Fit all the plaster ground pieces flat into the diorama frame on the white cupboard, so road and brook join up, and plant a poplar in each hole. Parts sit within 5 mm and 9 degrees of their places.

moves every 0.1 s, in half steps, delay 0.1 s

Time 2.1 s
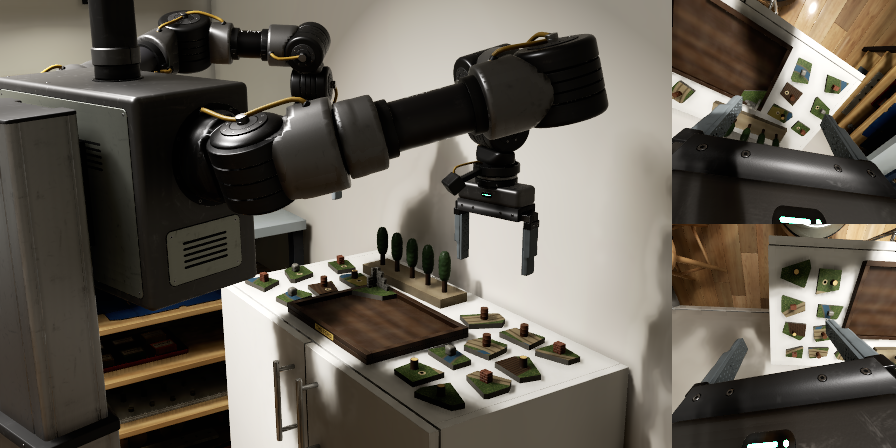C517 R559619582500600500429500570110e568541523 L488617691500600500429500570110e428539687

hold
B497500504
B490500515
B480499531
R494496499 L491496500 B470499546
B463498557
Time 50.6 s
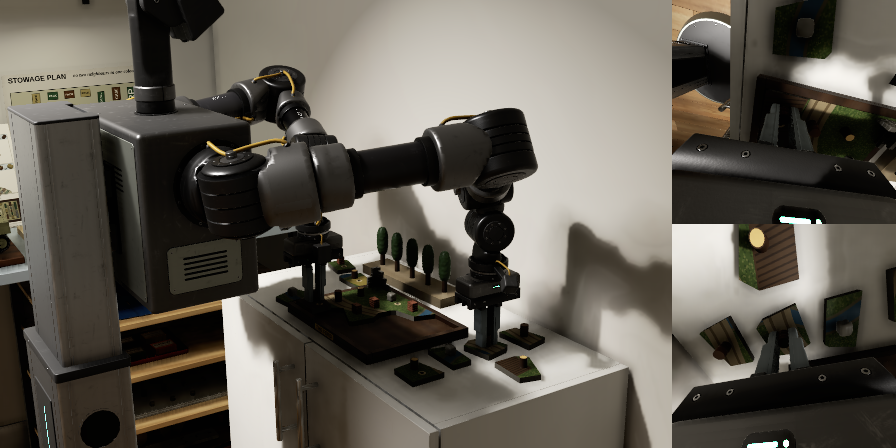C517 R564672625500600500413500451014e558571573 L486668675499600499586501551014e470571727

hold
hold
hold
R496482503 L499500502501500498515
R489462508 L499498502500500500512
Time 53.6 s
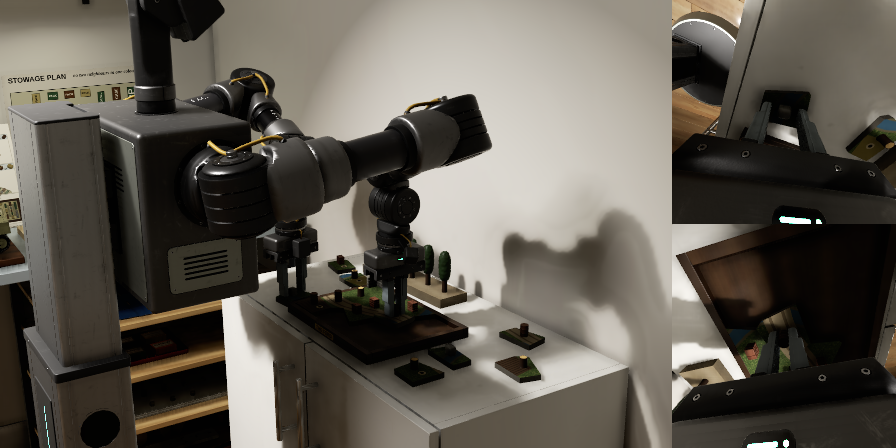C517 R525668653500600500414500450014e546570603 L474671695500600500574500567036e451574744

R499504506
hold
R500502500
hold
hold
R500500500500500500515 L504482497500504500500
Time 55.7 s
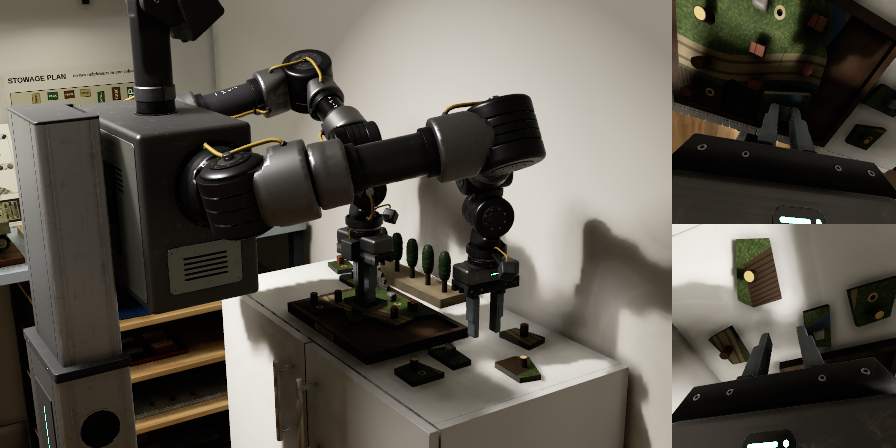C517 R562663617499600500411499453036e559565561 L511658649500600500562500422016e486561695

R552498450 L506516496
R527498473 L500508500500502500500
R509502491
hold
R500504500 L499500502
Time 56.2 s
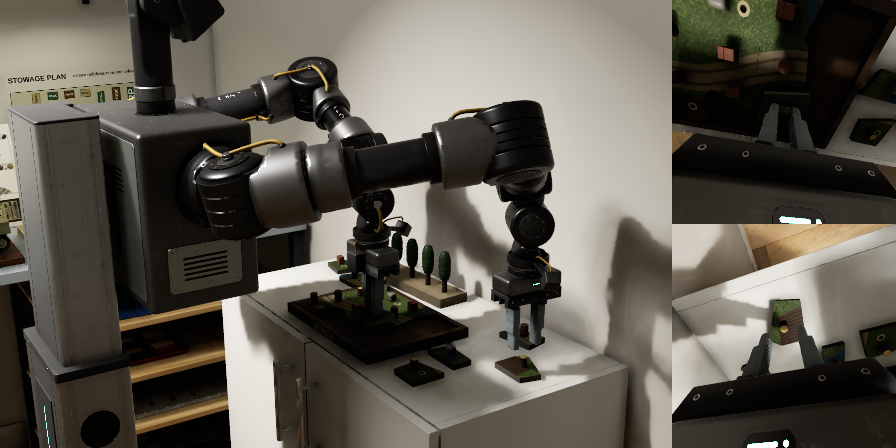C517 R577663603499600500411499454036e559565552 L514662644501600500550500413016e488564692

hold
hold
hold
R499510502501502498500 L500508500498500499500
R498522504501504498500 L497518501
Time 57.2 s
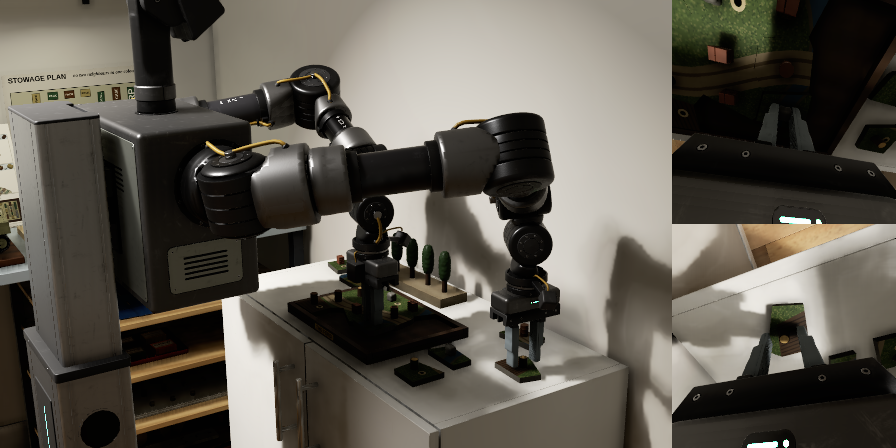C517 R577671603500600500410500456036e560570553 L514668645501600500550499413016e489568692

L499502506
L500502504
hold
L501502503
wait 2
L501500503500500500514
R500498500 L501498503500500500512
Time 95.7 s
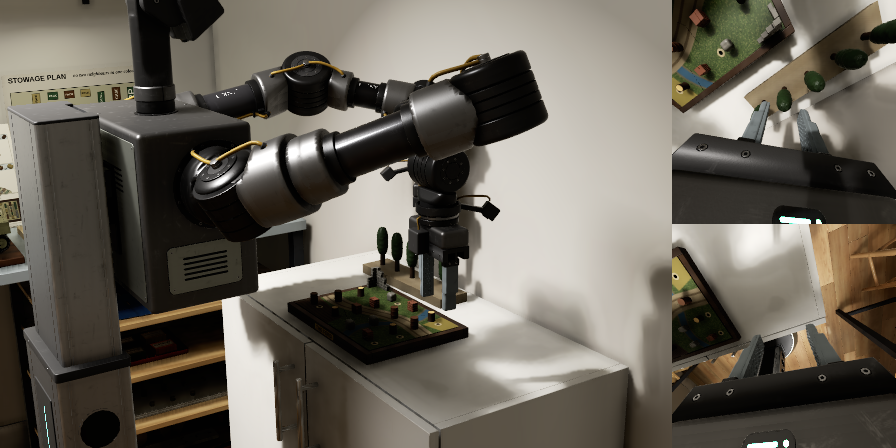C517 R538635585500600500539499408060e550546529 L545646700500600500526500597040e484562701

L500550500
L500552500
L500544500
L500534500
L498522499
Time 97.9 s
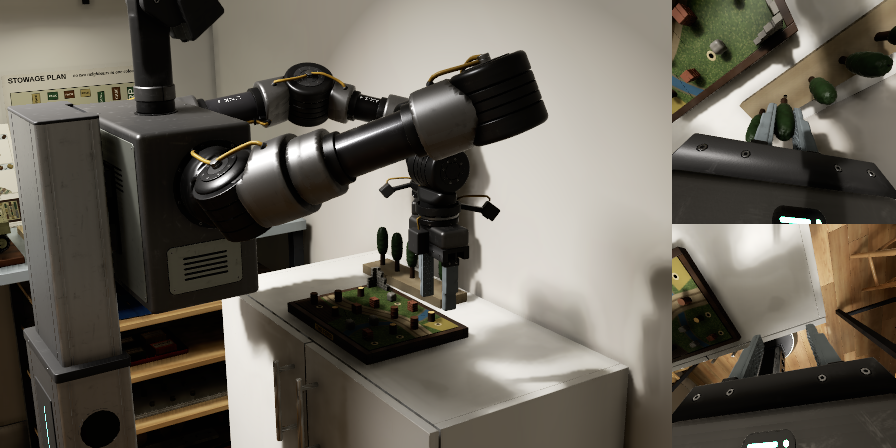C517 R538635585500600499539499408060e550546529 L544653699500600500526500597022e485567703

L446480415e480458522
L434482398e487460509
L439488407e492474503
L452496425
L473514455
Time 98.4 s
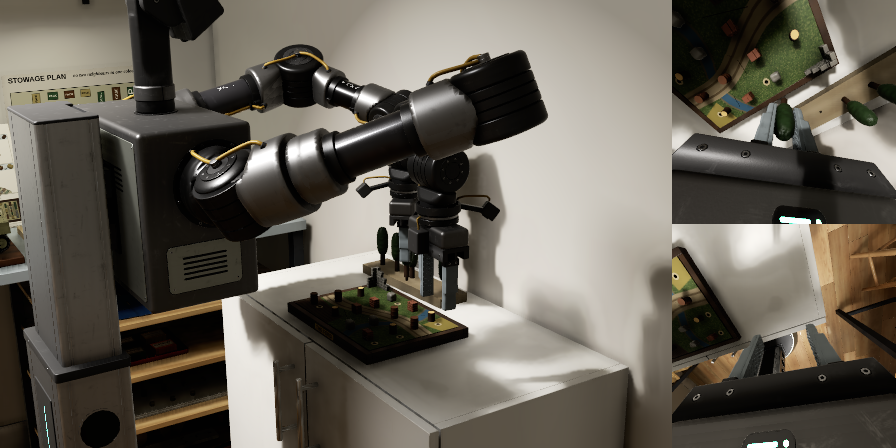C517 R538635585500600500539500408060e550546529 L531648678500600501526499597022e481559707

L487528480
L496524494
L498514499
L500506500
L500504500
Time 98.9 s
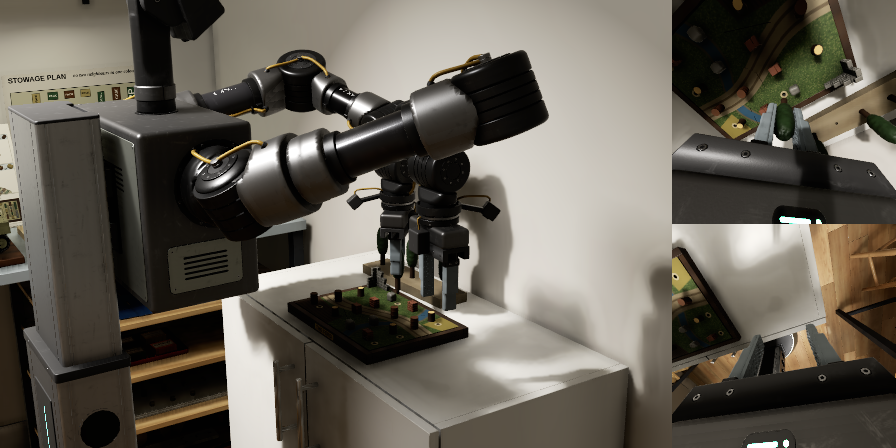C517 R538635585500600499539499408060e550546529 L527653672499600500526500597022e482562706

hold
hold
hold
L500508500498500499500
L498516499
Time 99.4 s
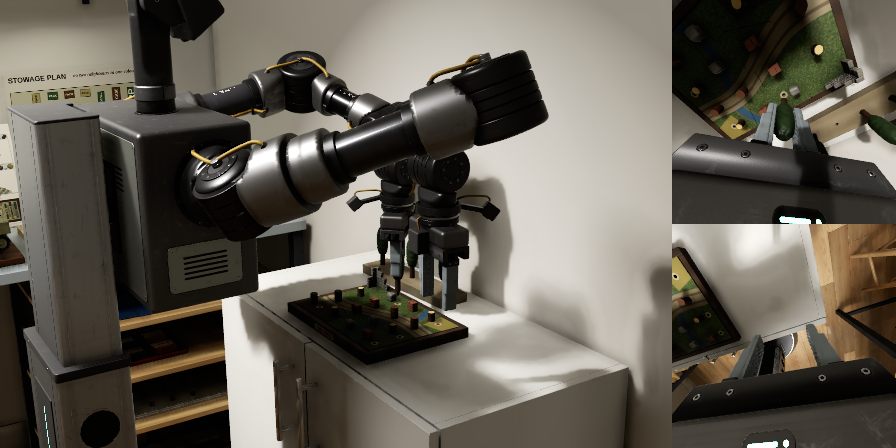C517 R538635585500600499539499408060e550546529 L527653672499600500526500597022e482562706

L497520501
L499518502
L500514500
L500510500
L500508500
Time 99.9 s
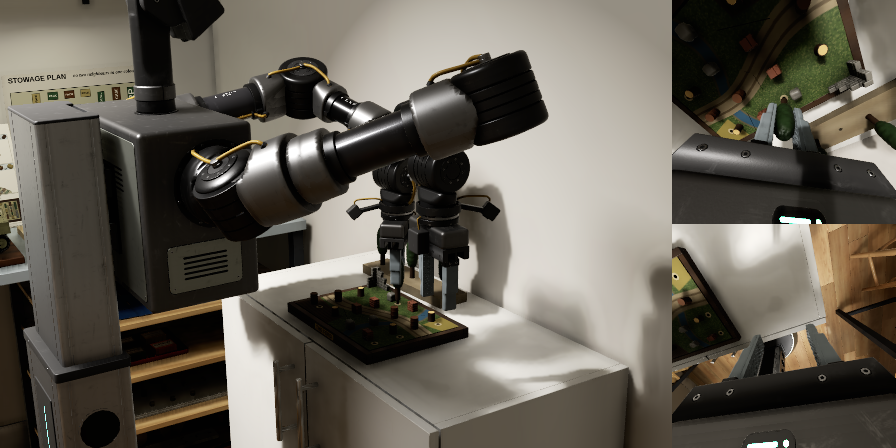C517 R538635585500600499539499408060e550546529 L527658672500600500526501597022e482565707

hold
hold
hold
L500506500
L498510499
L498508499
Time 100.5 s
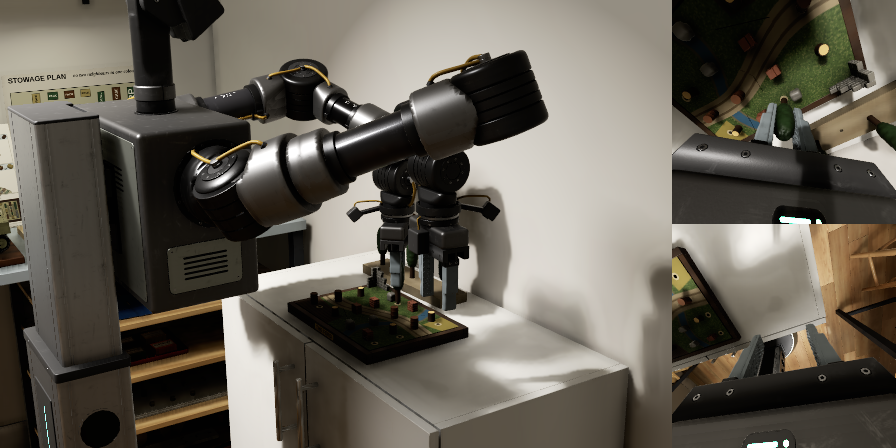C517 R538635585500600499539499408060e550546529 L527659672500600500526500597022e483566707

L500504500500500500514
L500500500500500500512
hold
L500496500
L500490500
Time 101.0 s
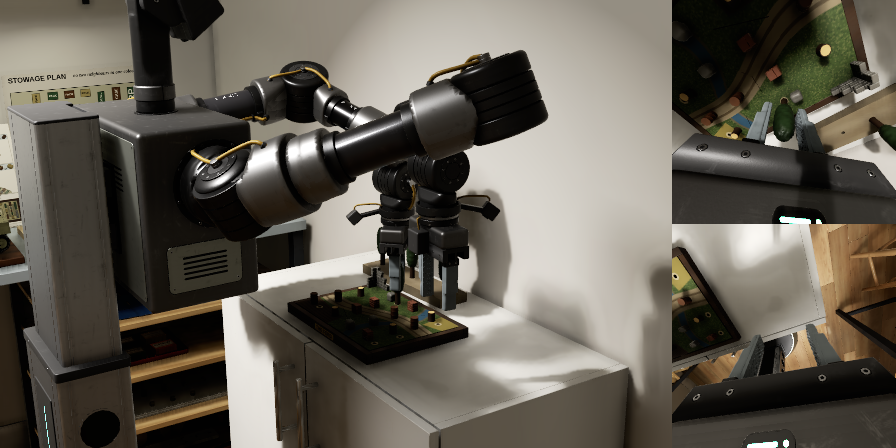C517 R538635585500600499539499408060e550546529 L527660672500600500526500597034e483567707

L499478502
L499462502500500500506
L499440502e488452501
L502428505
L506444523
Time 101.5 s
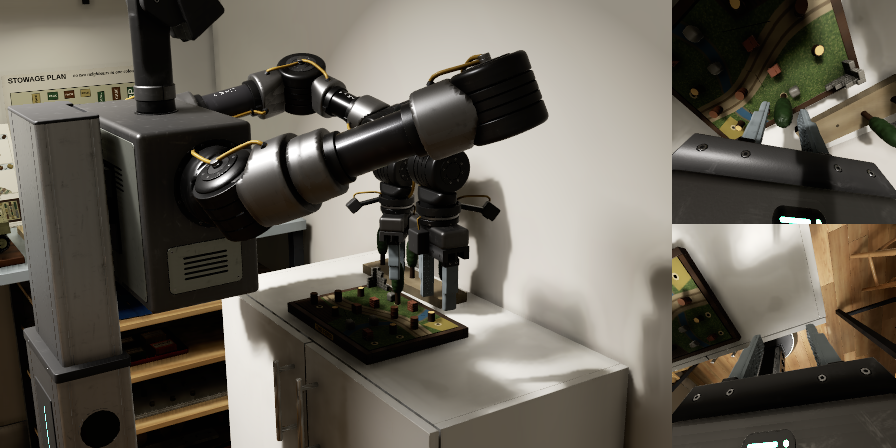C517 R538635585500600499539499408060e550546529 L527654672500600500526500597040e482561707

L513470546
L520492577
L528498601
L533500614
L533498614
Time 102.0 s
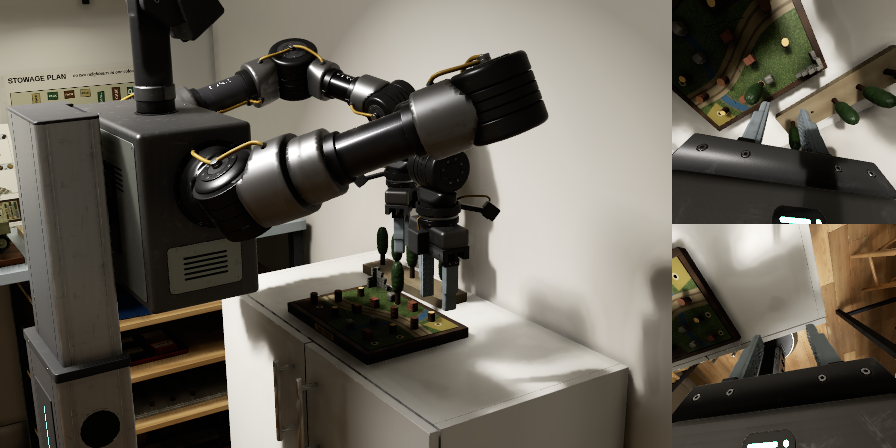C517 R538635585500600499539499408060e550546529 L531644687500600500526501597040e478556711

L526498600
L522498582
L515500552
L509500527
L502502510
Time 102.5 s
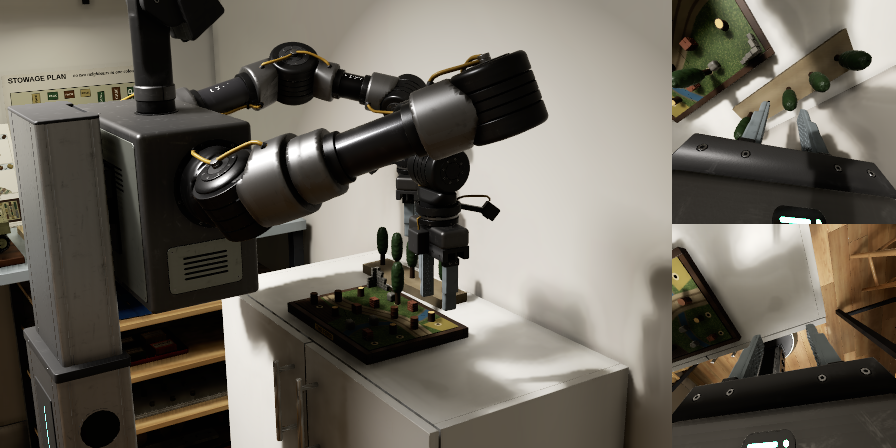C517 R538635585500600499539499408060e550546529 L538644710500600499526501597040e478559713

L501502503
hold
hold
hold
L498514499
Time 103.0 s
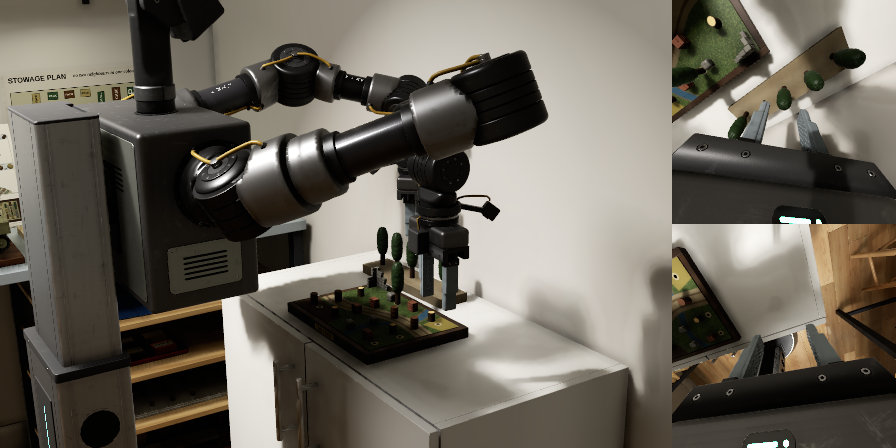C517 R538635585500600499539499408060e550546529 L538644712500600500526500597040e478559713

L497530501
L497544501e502520505
L499552502
L498552499
L500546500
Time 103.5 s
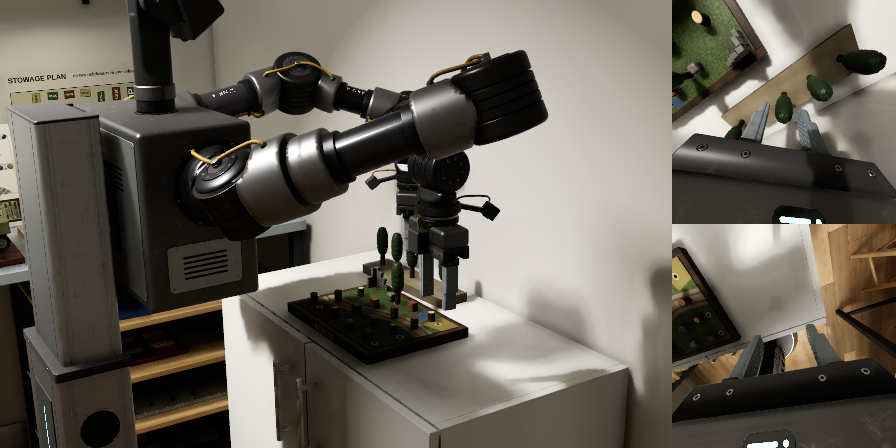C517 R538635585500600499539499408060e550546529 L538653712500600500526500597040e478564713

L500534500
L500522500
hold
hold
L500500500500498500460
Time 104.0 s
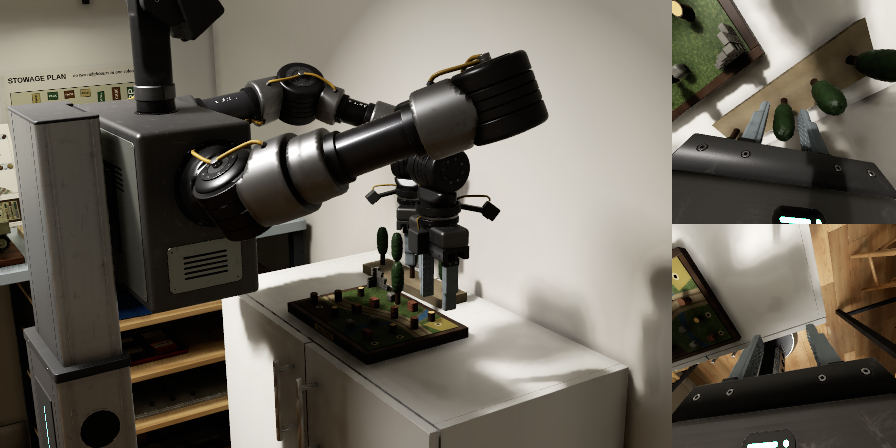C517 R538635585500600499539499408060e550546529 L538660712500600500526500597040e479569714

hold
hold
hold
hold
hold
hold
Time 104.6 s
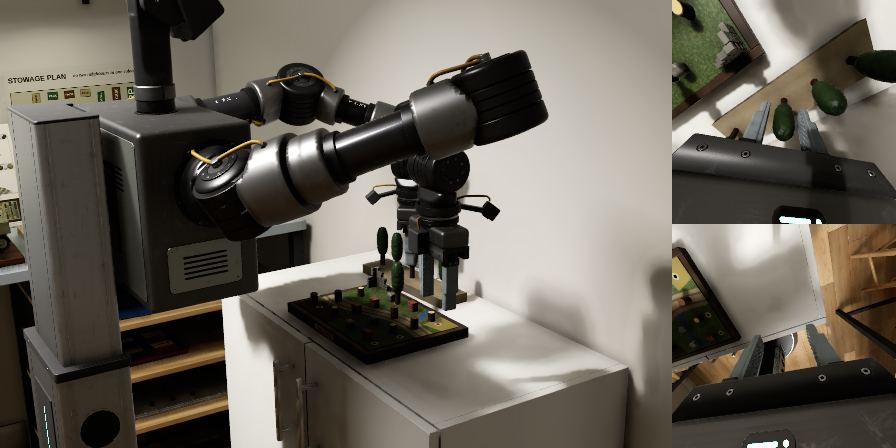C517 R538635585500600499539499408060e550546529 L538661712500600500525500597031e479569713

hold
hold
hold
L498482499
L498466499
L499460497
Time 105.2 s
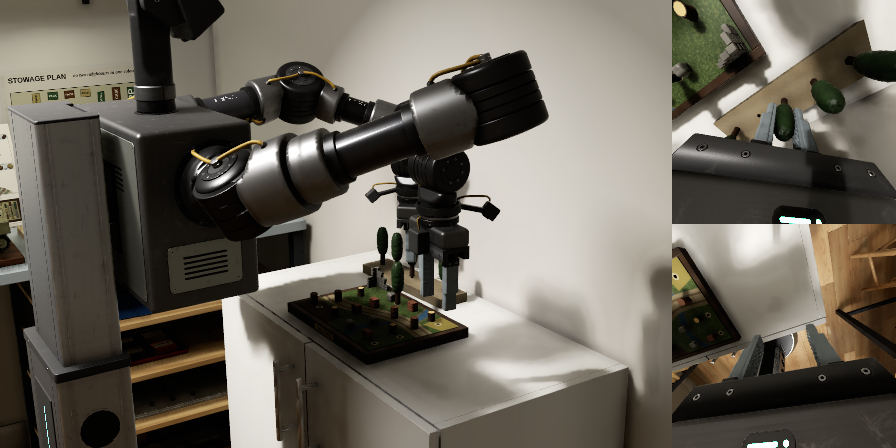C517 R538635585500600499539499408060e550546529 L538658712500600500525500597022e479568714

L501468489
L503476468
L507484441
L509488411
L511490387e524488447
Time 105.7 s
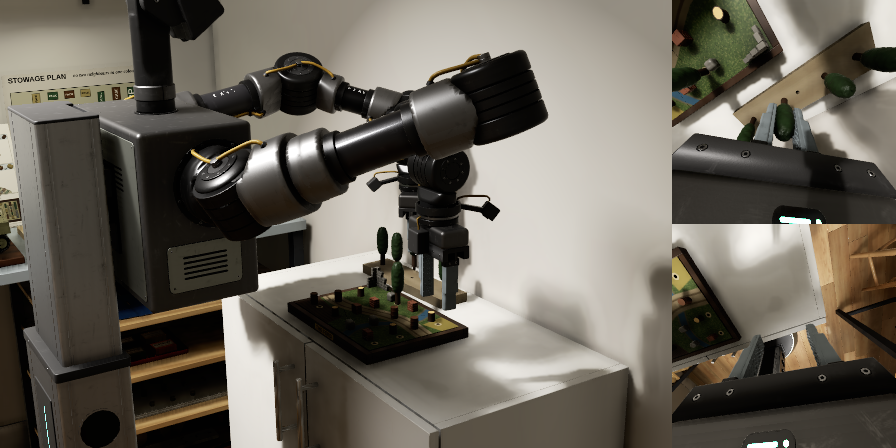C517 R538635585500600499539499408060e550546529 L539652703500600500525500597022e480564712

Re497494501 L511490374
L512490372
L513490370
L512492372
L512492377
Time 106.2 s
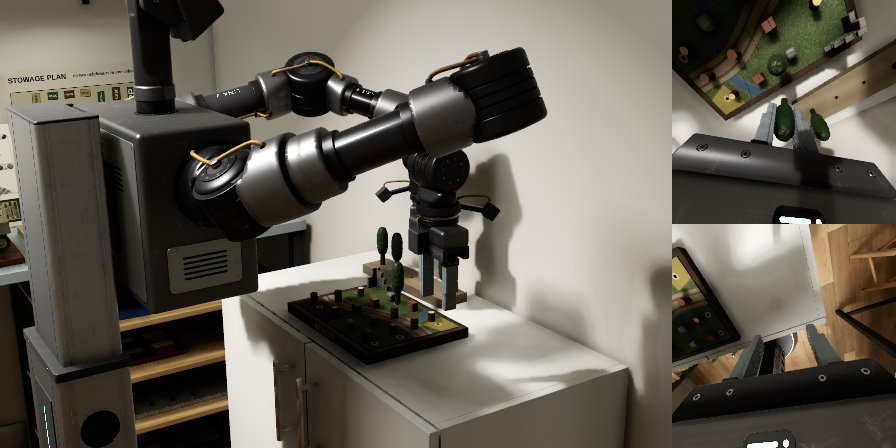C517 R538635585500600499539499408060e550545529 L542649670500600500525500597022e487562695

L510492380500502500500
L509498404
L506506429
L503518462
L501526485
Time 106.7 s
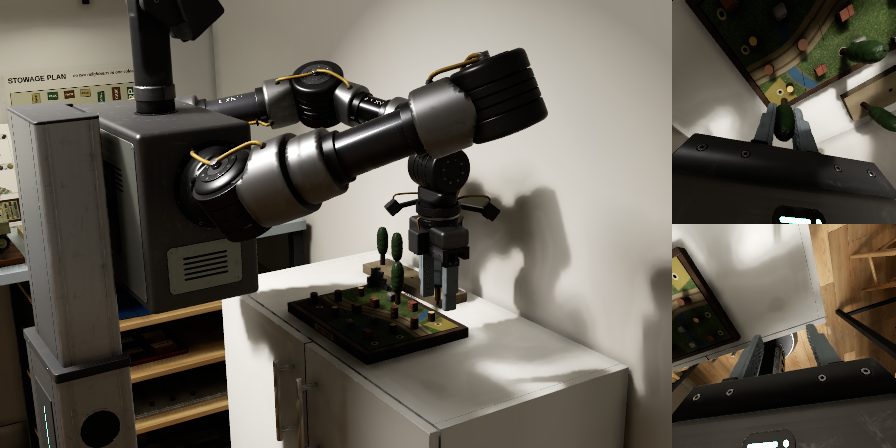C517 R538635584500600500539500408060e550545529 L545649646499600500525500597022e492564674

L501522498
L500514500
L500506500
L498504499
hold
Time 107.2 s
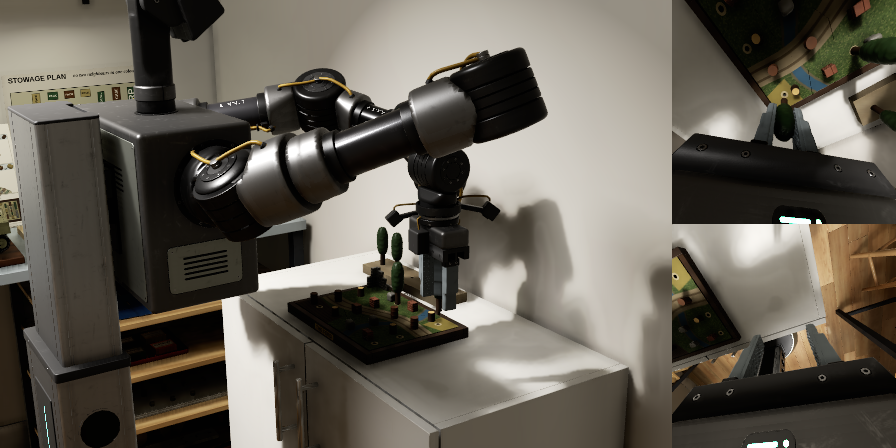C517 R538635585500600499539499408060e550545529 L545653644500600500525500597022e492567672

hold
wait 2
L499508502
L499516502
L499520502
L499516502
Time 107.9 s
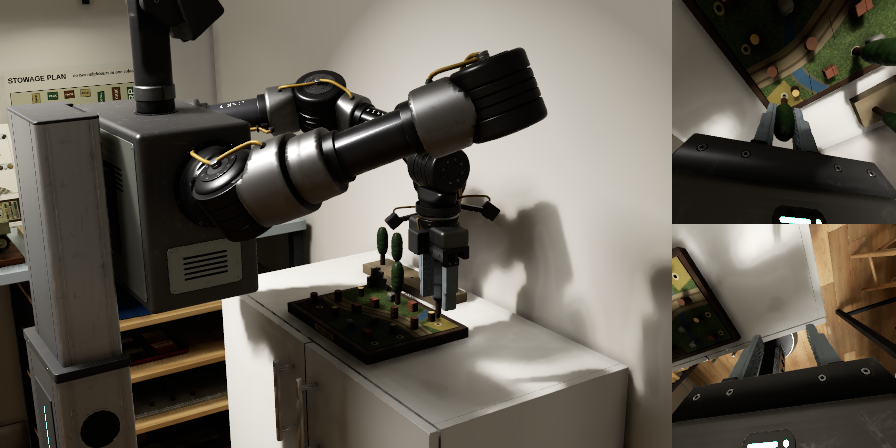C517 R538635585500600500539499408060e550546529 L545655644500600500525500597022e493569672

L500512500501500498500
L500510500
L500508500
L500506500e500496496
hold
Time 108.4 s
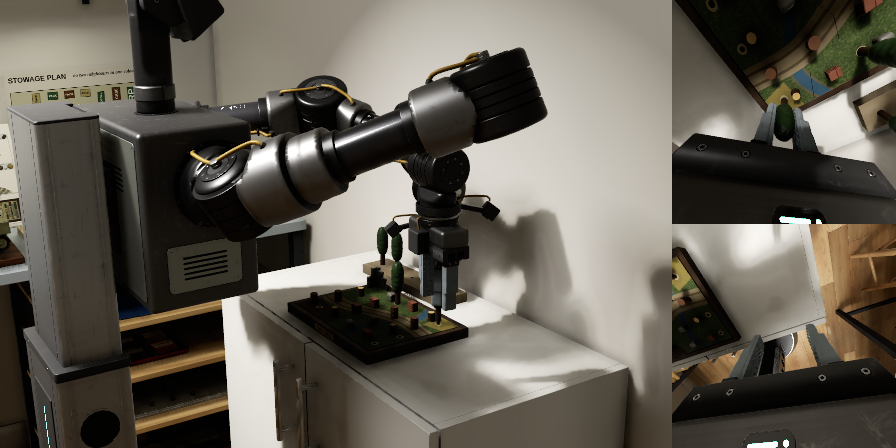C517 R538635585500600499539499408060e550546529 L545658644500600500525500597022e493571672

hold
hold
L499504502
L499508502
hold
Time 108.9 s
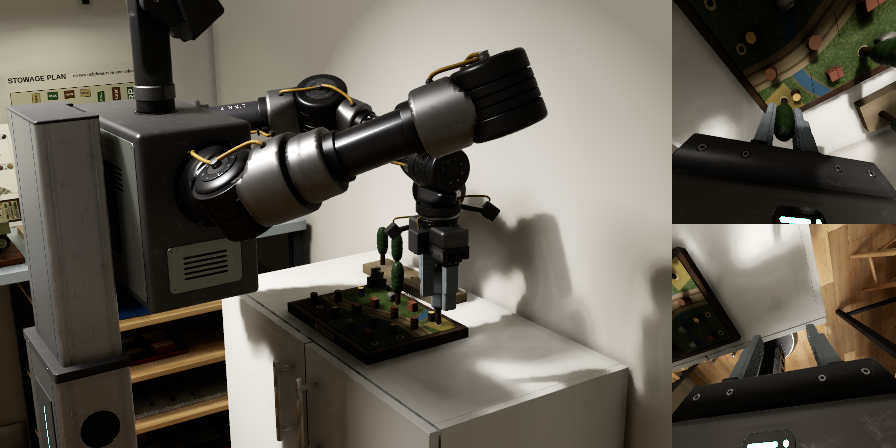C517 R538635585500600499539499408060e550545529 L545659644500600500525500597022e493570672

L500504500500500500514
L500500500500500500512
hold
L500494500
L499490502
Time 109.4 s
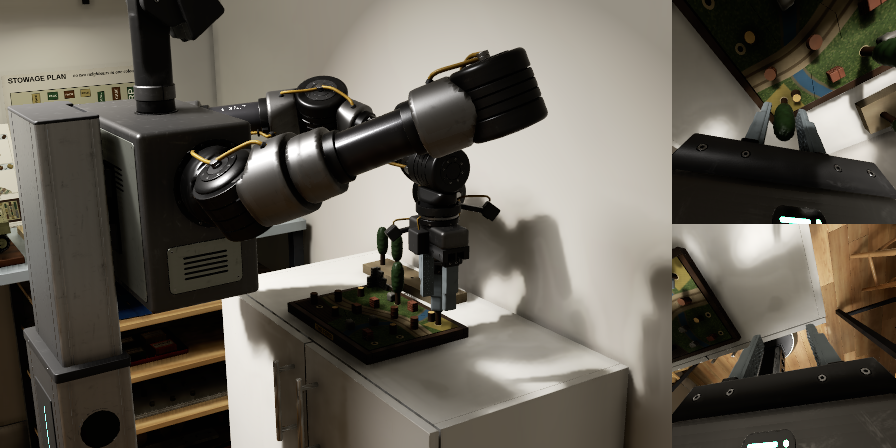C517 R538635585500600499539499408060e550545529 L545660644500600500525500597034e493571672

L499476502
L500462500500500500506
L499438502
L501426507e489446504
L505444529e489450508
